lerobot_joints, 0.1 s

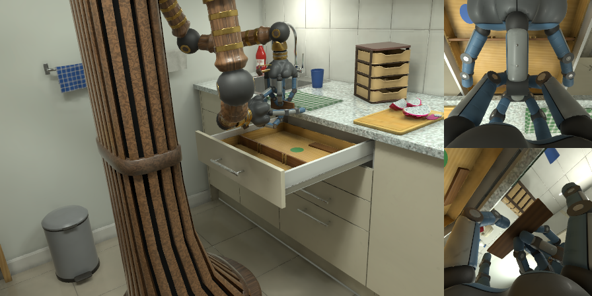R joints -89 -13 23 79 -95 -66 116, 540 20 985, 100 1 0, 0 0 100, 50, tips 0 -36 166, 119 0 175, 0 34 166, -119 0 175. L joints 38 35 -93 101 35 -97 15, 536 20 1000, 0 0 -100, -71 71 0, 7, tips 0 13 178, 13 2 177, -2 -14 178, -15 -3 177. Torso joints 654. Base. Camera -485 -1205 1413, 47 81 -35, 85 -53 -8
{"right_j1.pos": -89.1, "right_j2.pos": -13.4, "right_j3.pos": 23.0, "right_j4.pos": 79.0, "right_j5.pos": -95.4, "right_j6.pos": -66.4, "right_j7.pos": 115.6, "right_grip.pos": 26, "right_thumb_x.pos": 0.0, "right_thumb_y.pos": -35.7, "right_thumb_z.pos": 166.1, "right_index_x.pos": 119.2, "right_index_y.pos": 0.0, "right_index_z.pos": 175.2, "right_middle_x.pos": -0.2, "right_middle_y.pos": 34.3, "right_middle_z.pos": 165.6, "right_ring_x.pos": -119.1, "right_ring_y.pos": -0.2, "right_ring_z.pos": 174.8, "left_j1.pos": 38.3, "left_j2.pos": 35.2, "left_j3.pos": -92.9, "left_j4.pos": 101.0, "left_j5.pos": 35.2, "left_j6.pos": -97.4, "left_j7.pos": 15.4, "left_grip.pos": 4, "left_thumb_x.pos": 0.0, "left_thumb_y.pos": 12.8, "left_thumb_z.pos": 177.8, "left_index_x.pos": 12.6, "left_index_y.pos": 2.1, "left_index_z.pos": 176.6, "left_middle_x.pos": -1.8, "left_middle_y.pos": -14.2, "left_middle_z.pos": 177.6, "left_ring_x.pos": -14.6, "left_ring_y.pos": -3.1, "left_ring_z.pos": 177.3, "t1.pos": 653.8, "forward.pos": 0.0, "left.pos": 0.0, "turn_left.pos": 0.0}

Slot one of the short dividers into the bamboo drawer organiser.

{"right_j1.pos": -89.1, "right_j2.pos": -13.4, "right_j3.pos": 23.0, "right_j4.pos": 79.0, "right_j5.pos": -95.4, "right_j6.pos": -66.4, "right_j7.pos": 115.6, "right_grip.pos": 32, "right_thumb_x.pos": 0.0, "right_thumb_y.pos": -41.7, "right_thumb_z.pos": 173.1, "right_index_x.pos": 139.2, "right_index_y.pos": 0.0, "right_index_z.pos": 163.2, "right_middle_x.pos": -0.3, "right_middle_y.pos": 40.7, "right_middle_z.pos": 172.1, "right_ring_x.pos": -140.1, "right_ring_y.pos": -0.2, "right_ring_z.pos": 161.8, "left_j1.pos": 38.3, "left_j2.pos": 35.2, "left_j3.pos": -92.9, "left_j4.pos": 101.0, "left_j5.pos": 35.2, "left_j6.pos": -97.4, "left_j7.pos": 15.4, "left_grip.pos": 0, "left_thumb_x.pos": 0.0, "left_thumb_y.pos": -3.2, "left_thumb_z.pos": 167.8, "left_index_x.pos": -3.4, "left_index_y.pos": -4.9, "left_index_z.pos": 166.6, "left_middle_x.pos": 4.0, "left_middle_y.pos": 6.8, "left_middle_z.pos": 164.6, "left_ring_x.pos": 4.4, "left_ring_y.pos": 6.9, "left_ring_z.pos": 165.3, "t1.pos": 653.9, "forward.pos": 0.0, "left.pos": 0.0, "turn_left.pos": 0.0}
